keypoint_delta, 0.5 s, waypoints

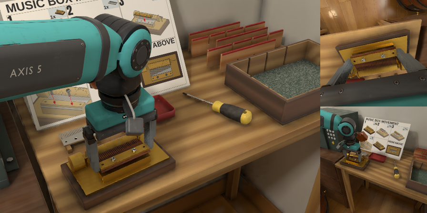R -78 453 513, -4 100 6, -84 0 -55, 104. Camera 524, -1 56 83, 100 2 0

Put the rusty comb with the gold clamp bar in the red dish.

R501473508490501492512501509
